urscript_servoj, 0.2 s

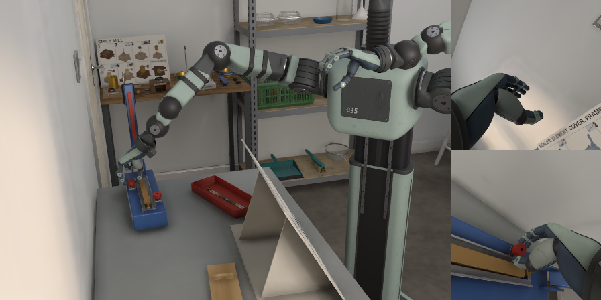R joints 123 47 7 72 40 0 0, 510 -602 83, -1 0 -100, 43 -90 0, 25, tips 12 19 104, 21 57 105, 5 57 105, -8 35 48. L joints 154 45 63 137 23 30 -32, 434 3 452, 59 -50 -64, -49 40 -77, 49, tips 12 -8 104, 17 -70 105, 4 -70 105, -11 -71 102. Torso joints 740. Base. Camera 1567 433 755, -78 -50 -37, -53 85 -4
servoj([2.1472, 0.8201, 0.1303, 1.2497, 0.6909, 0.0041, 0.0014]) # right
rq_move(176) # right
set_thumb([0.012, 0.019, 0.104]) # right
set_index([0.021, 0.057, 0.105]) # right
set_middle([0.005, 0.057, 0.105]) # right
set_ring([-0.008, 0.035, 0.048]) # right
servoj([2.6938, 0.7863, 1.1049, 2.3975, 0.4013, 0.5260, -0.5625]) # left
rq_move(100) # left
set_thumb([0.012, -0.008, 0.104]) # left
set_index([0.017, -0.070, 0.105]) # left
set_middle([0.004, -0.070, 0.105]) # left
set_ring([-0.011, -0.071, 0.102]) # left
set_torso([0.740])
set_base([0.000, 0.000, 0.0000])

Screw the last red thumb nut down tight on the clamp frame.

servoj([2.2724, 0.9367, 0.0004, 1.3150, 0.3773, -0.0229, -0.4214]) # right
rq_move(152) # right
set_thumb([0.012, 0.016, 0.104]) # right
set_index([0.021, 0.061, 0.105]) # right
set_middle([0.005, 0.061, 0.105]) # right
set_ring([-0.008, 0.034, 0.053]) # right
servoj([2.6919, 0.7857, 1.1040, 2.3946, 0.4002, 0.5251, -0.5673]) # left
rq_move(99) # left
set_thumb([0.013, -0.008, 0.104]) # left
set_base([0.000, 0.000, 0.0004])
